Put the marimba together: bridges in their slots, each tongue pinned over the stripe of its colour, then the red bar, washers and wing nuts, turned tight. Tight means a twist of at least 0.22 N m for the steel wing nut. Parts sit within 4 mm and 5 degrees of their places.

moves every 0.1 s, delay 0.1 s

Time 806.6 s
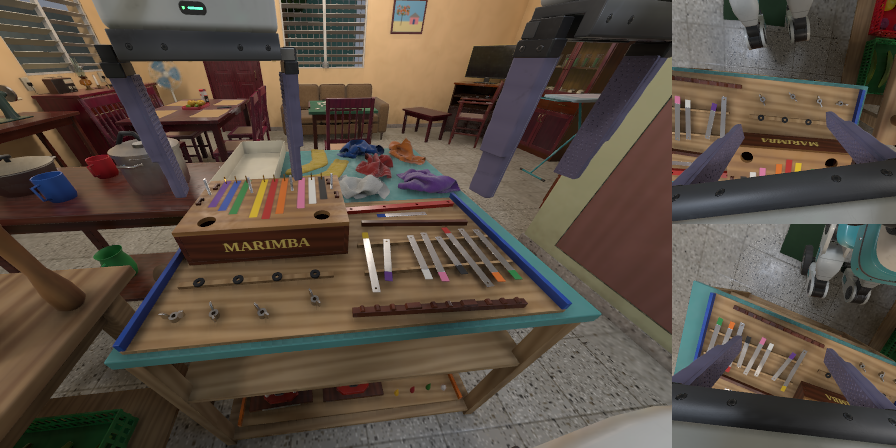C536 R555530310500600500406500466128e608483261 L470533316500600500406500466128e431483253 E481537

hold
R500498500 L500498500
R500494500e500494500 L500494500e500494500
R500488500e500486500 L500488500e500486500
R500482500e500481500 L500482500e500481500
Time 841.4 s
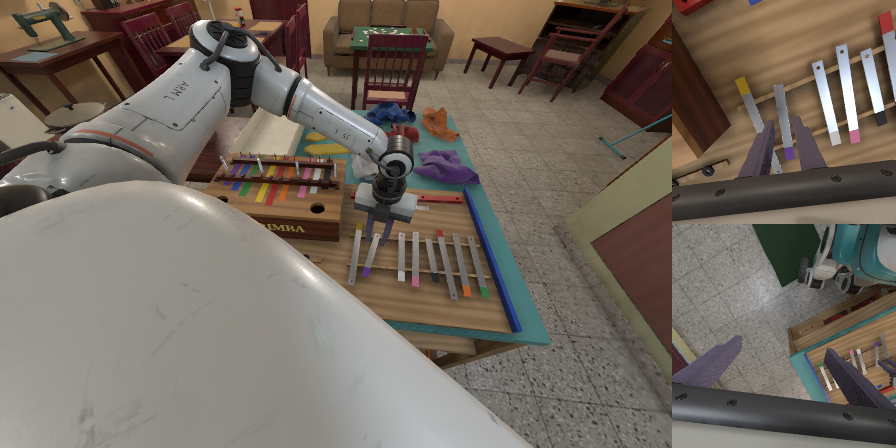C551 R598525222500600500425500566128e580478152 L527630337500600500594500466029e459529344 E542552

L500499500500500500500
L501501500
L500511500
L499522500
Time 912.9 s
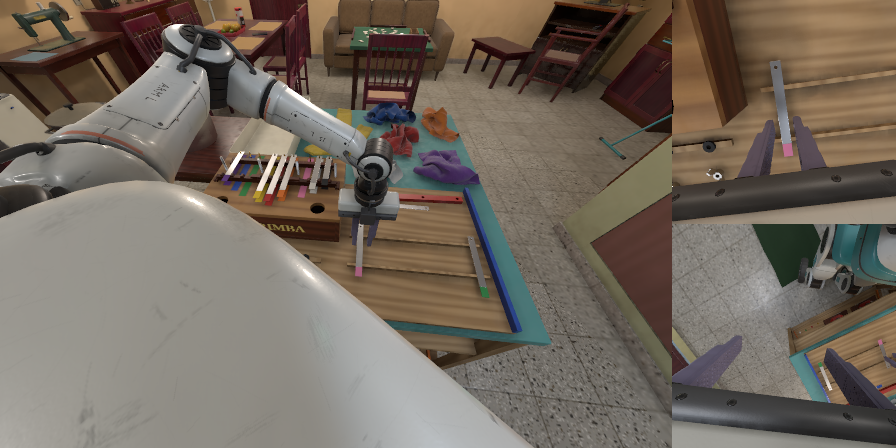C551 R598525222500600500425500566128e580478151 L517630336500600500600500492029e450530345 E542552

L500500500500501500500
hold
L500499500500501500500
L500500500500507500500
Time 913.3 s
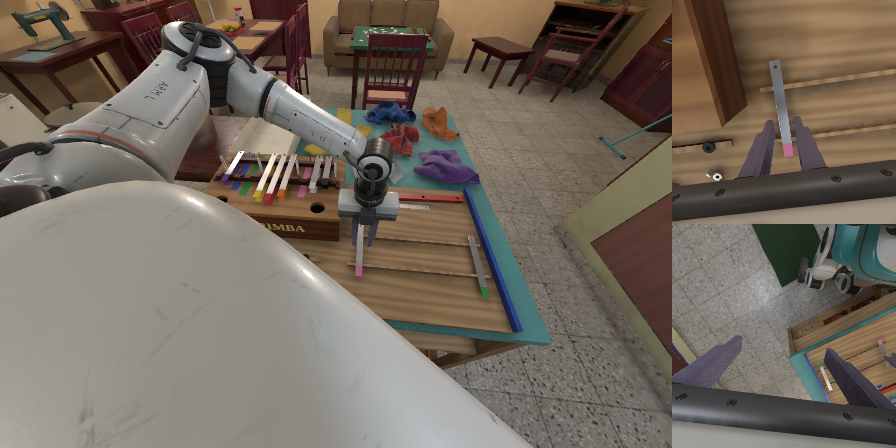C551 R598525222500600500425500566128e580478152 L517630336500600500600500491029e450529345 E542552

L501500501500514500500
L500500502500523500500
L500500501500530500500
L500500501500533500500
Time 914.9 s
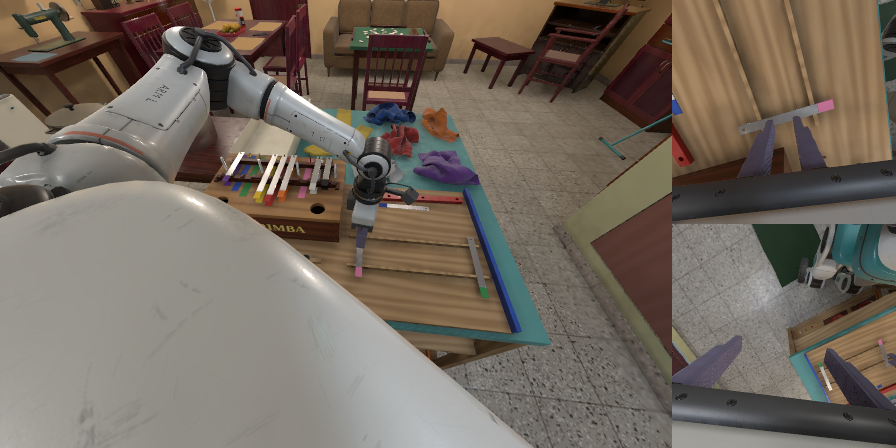C551 R598526222500600500425500566128e580478151 L517631338500600500470500405029e450530345 E542552

L500500502500535500500
L500500502500534500500
L500500501500534500500
L500500501500535500500
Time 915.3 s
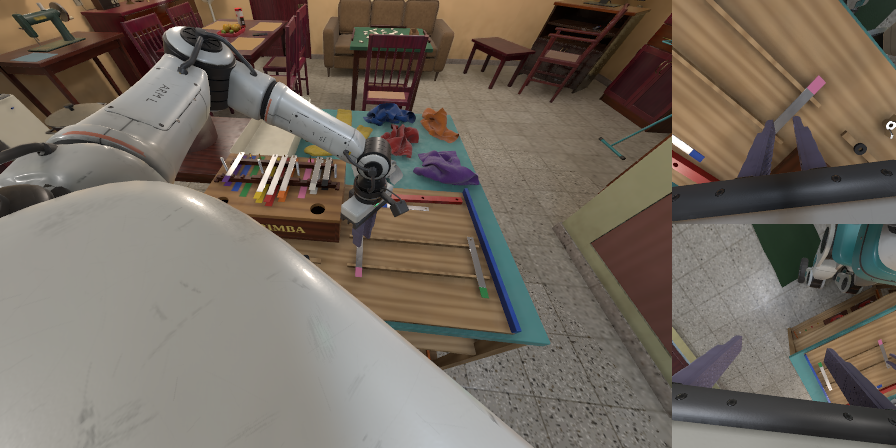C551 R598526222500600500425500566128e581478151 L517631339500600500426500433029e450530345 E542552

L500500501500535501500e502498500
L501500502500534501500
L501500502500532500500
L500500501500526500500
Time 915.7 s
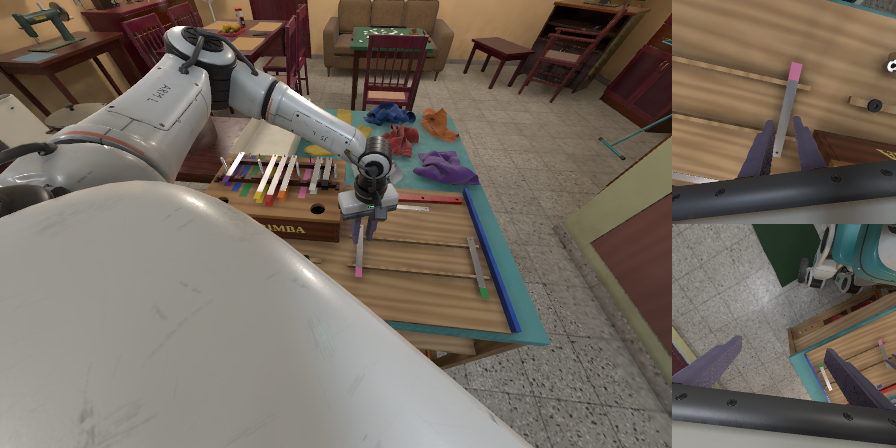C551 R598526222500600500425500566128e581478151 L517631340500600500402500480029e450530345 E542552

L500500501500518500500
L500500500500509500500
L500500500500503500500
hold
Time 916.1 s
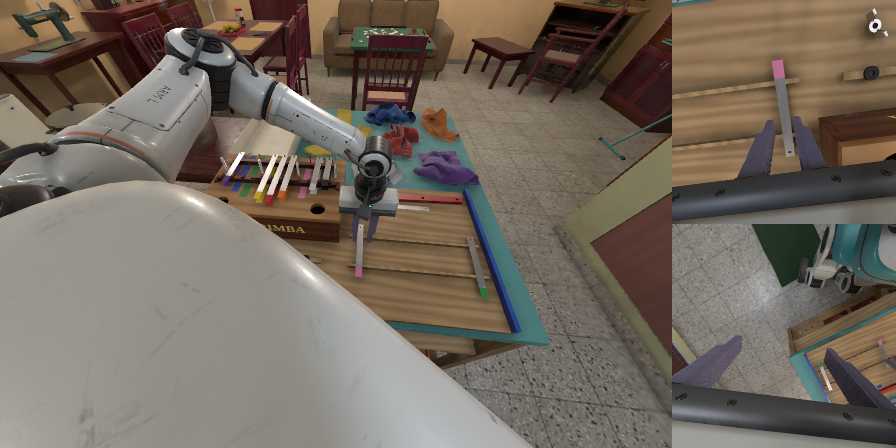C551 R598526222500600500425500566128e581478151 L517631340500600500400500509029e450531345 E542552

hold
L499511500
L498522500
L499526500
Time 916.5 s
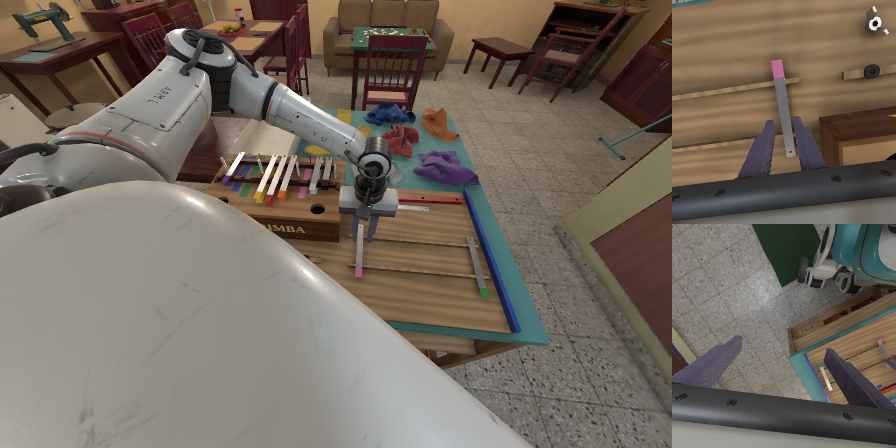C551 R598526222500600500425500566128e581478151 L517633340500600500400500509029e450531345 E542552

L500522500
L500513500
hold
hold
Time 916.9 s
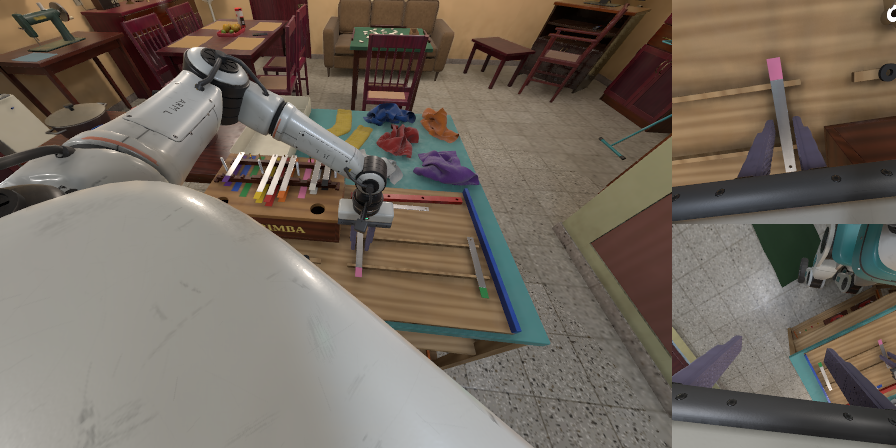C551 R598526222500600500425500566128e580478151 L517642340500600500400500509029e452536345 E542552

L500500500500500500471
hold
hold
hold
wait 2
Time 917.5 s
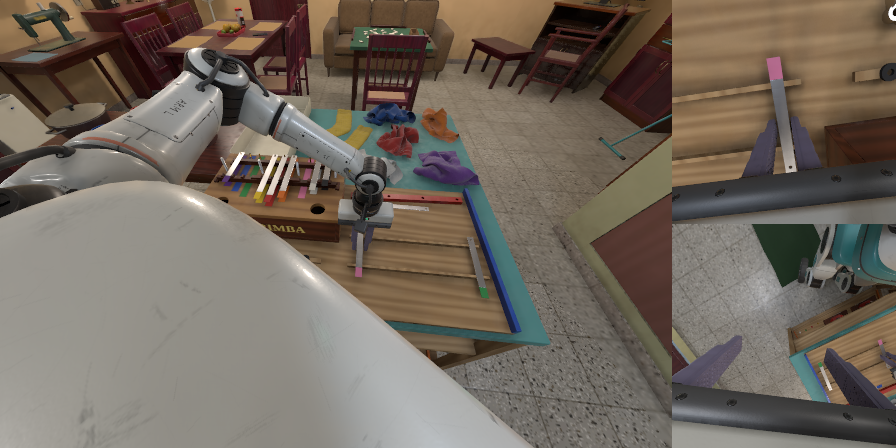C551 R598526222500600500425500566128e581478151 L517642340500600500400500509017e453536345 E542552

hold
hold
L500488500
L500475501500499500500
L499462502500494500500
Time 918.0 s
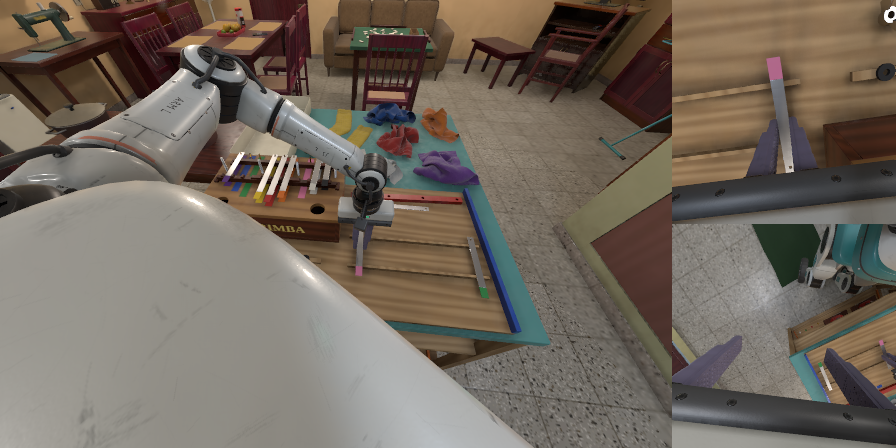C551 R598526222500600500425500566128e580478151 L517638340500600500400500509017e452535345 E542552

L497453503500488500500e487476498
L494451506500479500500
L492456508499470500500
L491466511499466500500
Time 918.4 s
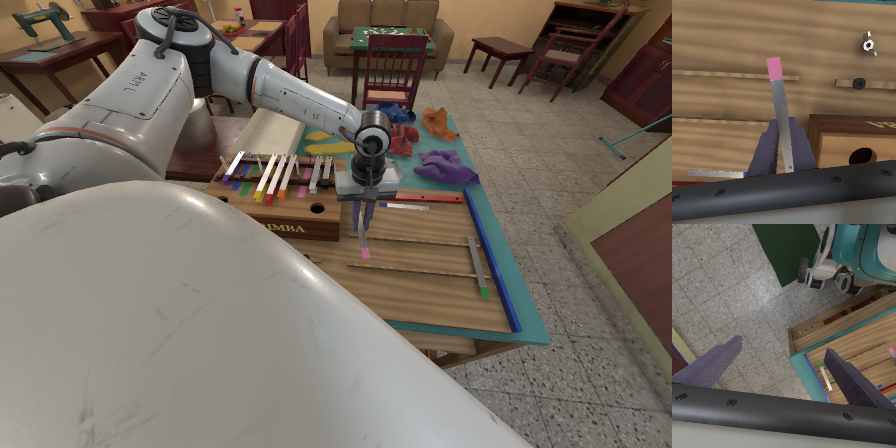C551 R598525222500600500425500566128e580478152 L515618342500600501401501484017e445525344 E542552

L489476512500465501500
L488482514500465501500
L487485515500465500500e486494497
L485488517500464500500e486495497
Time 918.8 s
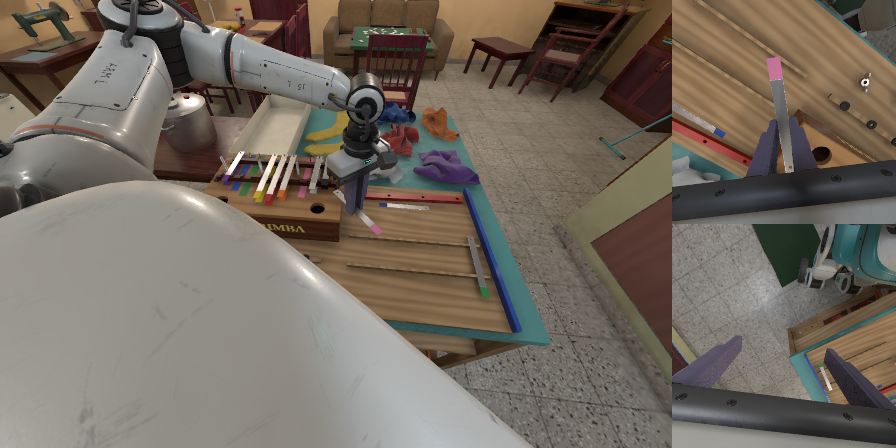C551 R598525222500600500425500566128e580478151 L510607348500600500424500436017e438522343 E542552

L484491518500464500500e487498497
L484492519500465500500e486498496
L483493520501465500500
L482494521501464501500
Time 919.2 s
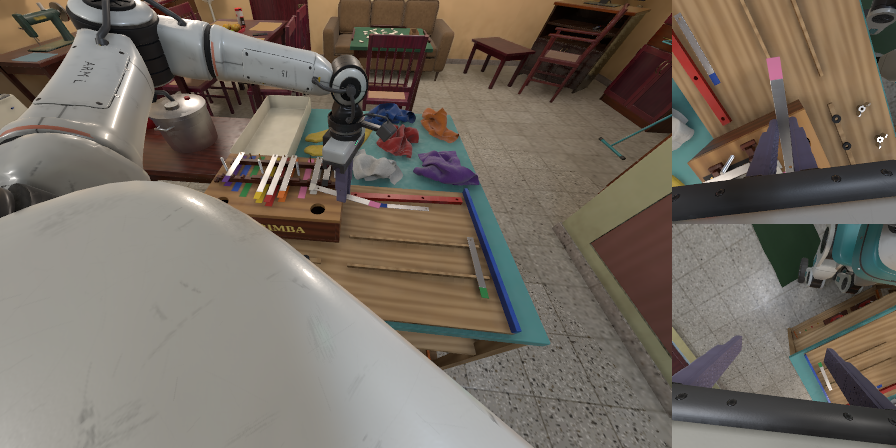C551 R598526222500600500425500566128e581478151 L503604356500600500468500405017e432521341 E542552

L481495521500464500500
L482495521500465500500
L482495521500465500500
L482495521501465500500
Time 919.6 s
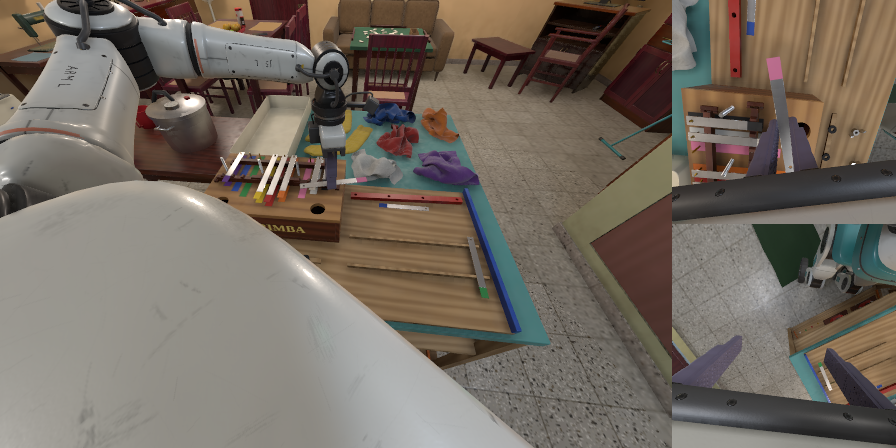C551 R598526222500600500425500566128e581478151 L495601365500600500523500403017e426522339 E542552

L482495521501465500500e490499496
L481496521500465500500e493498497
L482497520500464500500
L482499520500464501500
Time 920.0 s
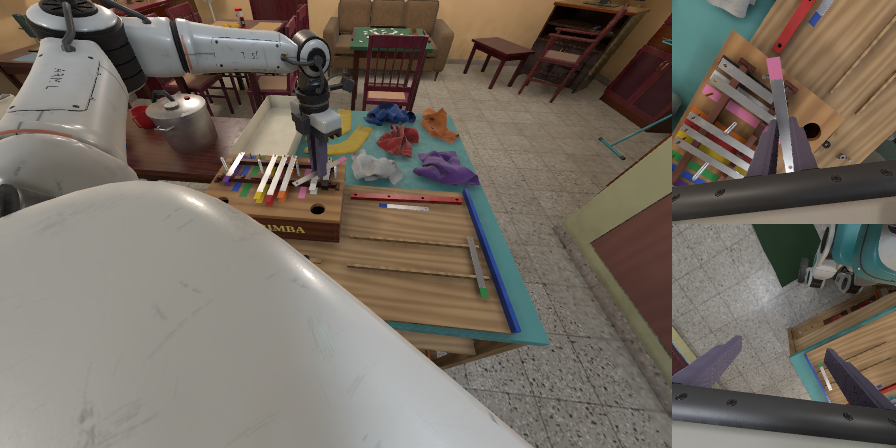C551 R598526222500600500425500566128e581478151 L486600374500600500570500429017e422522338 E542552

L482501521501465501500
L482508521501466500500
L483515519501468500500
L488521513500477500500
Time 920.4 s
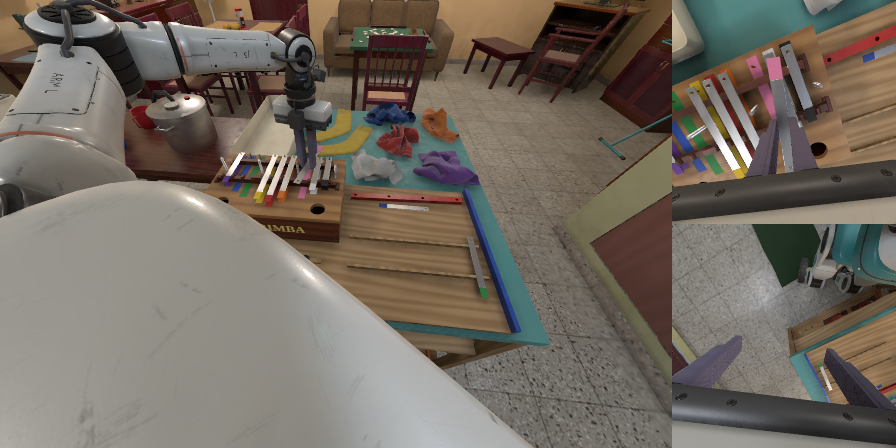C551 R598526222500600500425500566128e581478151 L478602383500600500597500475017e420524337 E542552

L494521507500488500500
L498513503
L499504501501499500500
L500500500
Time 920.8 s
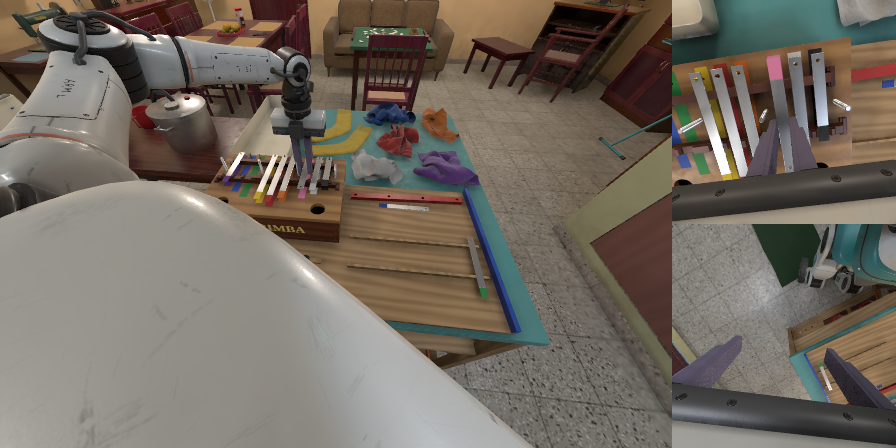C551 R598526222500600500425500566128e581478151 L476609386500600500600500491017e420526338 E542552

hold
L500498500
L500489500500502500500e500493499
L500481500500507500500
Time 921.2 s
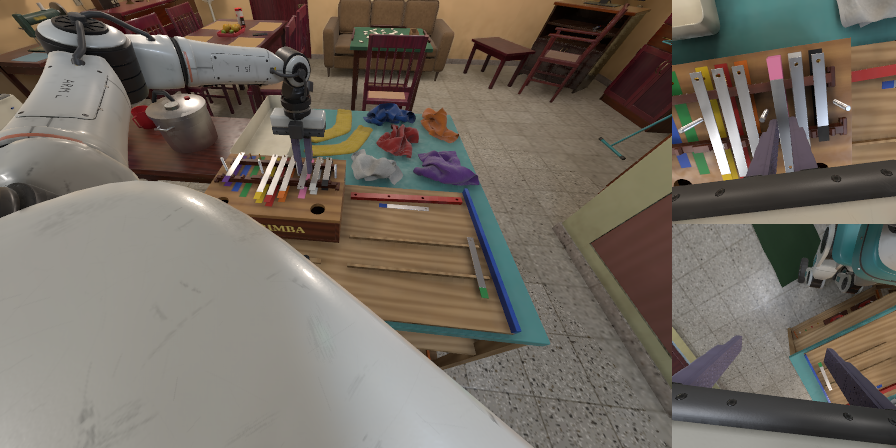C551 R598526222500600500425500566128e581478151 L476608386500600501600500491017e420526338 E542552

L501484500499518500500
L500493501499529500500
L500498502500534500500
L500499501500535500500
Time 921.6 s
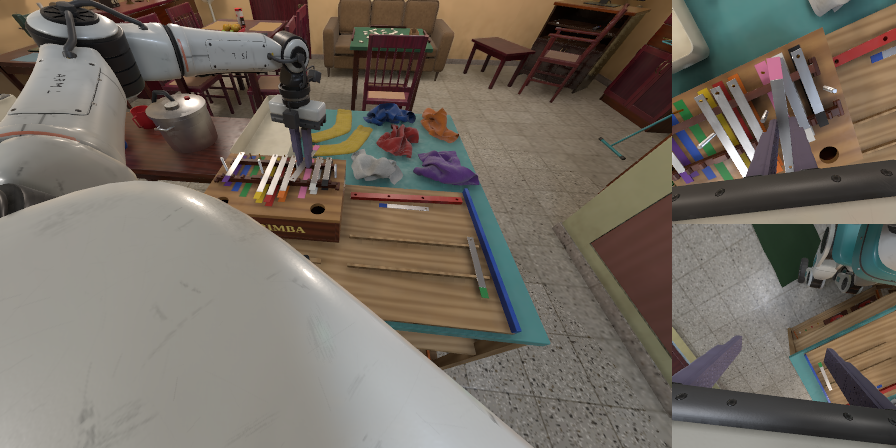C551 R598526222500600500425500566128e581478151 L476603387500600500592500460017e420524337 E542552

L500499501500535500500
L500499502500535500500
L500500501500535500500
L500500501500536500500e501498500
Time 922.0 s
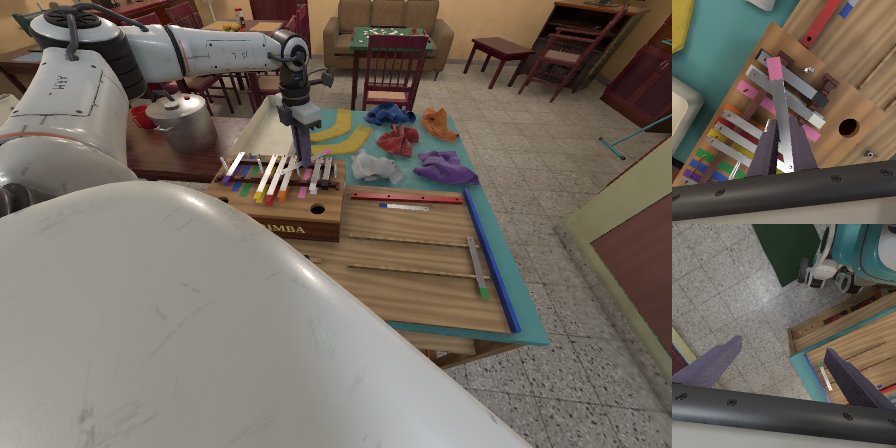C551 R598526222500600500425500566128e581478151 L476602387500600500558500419017e420525337 E542552

L500499501500536500500
L501498502500535500500
L500499502500535500500
L500500501500536500500
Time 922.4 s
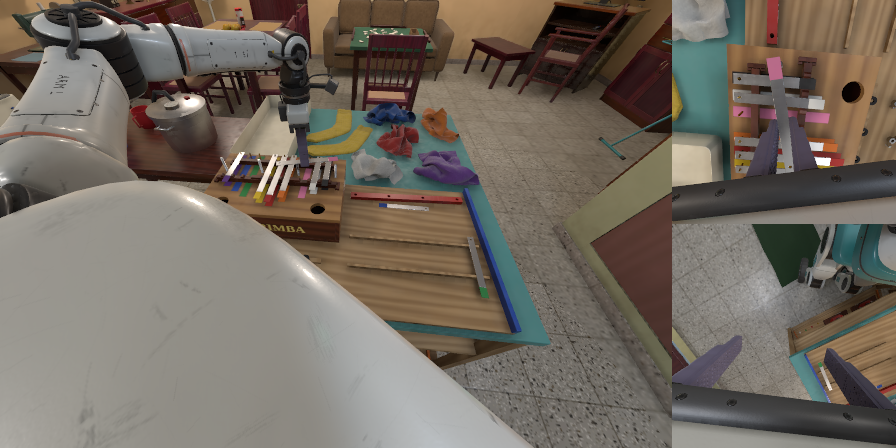C551 R598526222500600500425500566128e581478151 L476602388500600500507500400017e421524338 E542552

L500499501500536500500
L500499501500535500500
L500499502500535500500e501498500
L500500502500535500500
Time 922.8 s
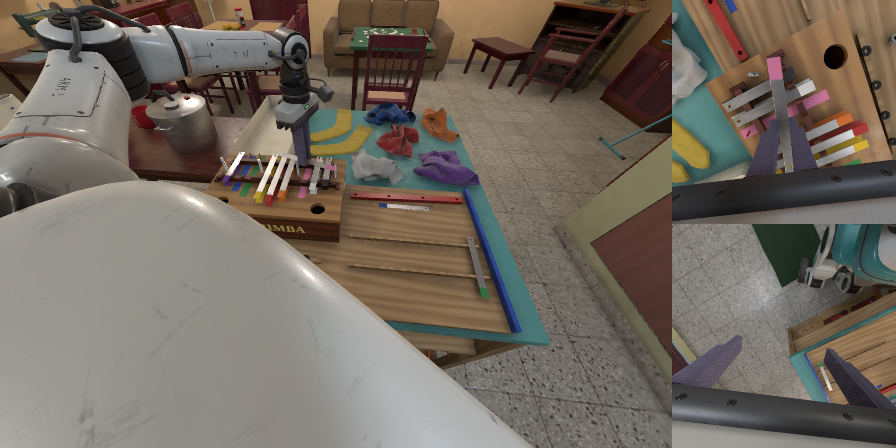C551 R598526222500600500425500566128e581478151 L476602388500600500454500411017e421525338 E542552

L500500501500536500500
L500501501500536501500
L500502501500535501500
L500503501500535500500
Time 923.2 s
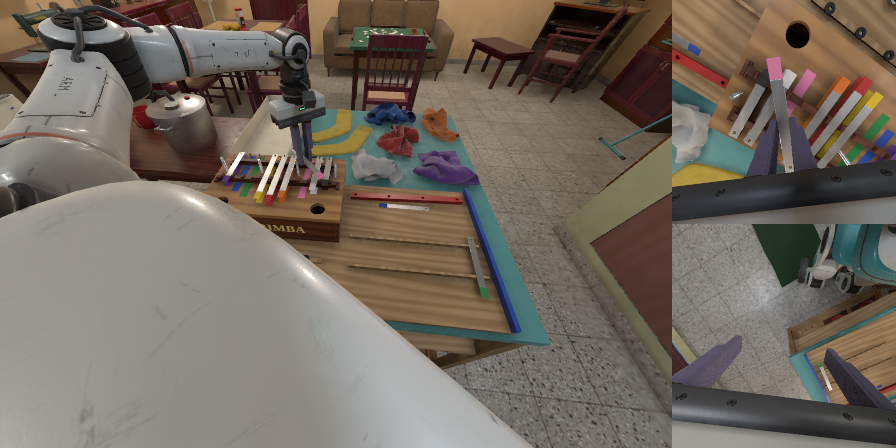C551 R598526222500600500425500566128e581478151 L476602389500600500415500448017e421525338 E542552

L500505501500535500500e502499501
L500509502500534500500
L501513502500526500500
L500515500500517500500
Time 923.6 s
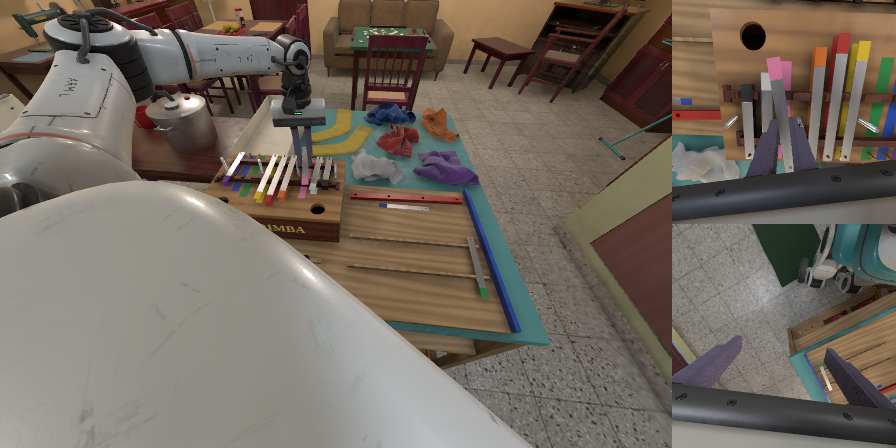C551 R598526222500600500425500566128e581478151 L476605390500600500400500496017e422526338 E542552

L500509500500509500500
hold
hold
L500502500500500500500
